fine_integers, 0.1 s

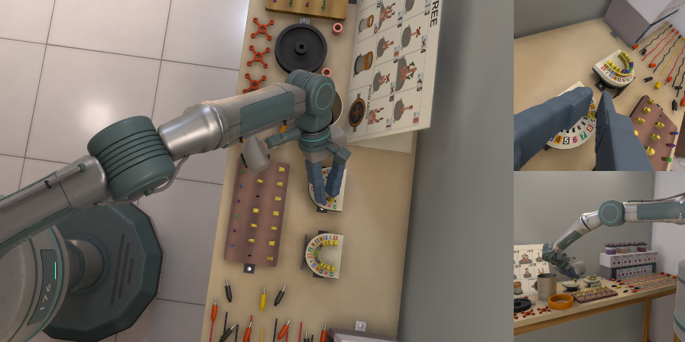R 700 260 85, 27 -70 -66, -84 -51 19, 11. Base. Camera 559 135 1301, 0 13 -99, 99 13 1
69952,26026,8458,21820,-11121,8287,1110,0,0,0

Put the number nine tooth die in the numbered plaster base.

69947,25944,8089,21891,-11111,8133,948,-2,-16,-1
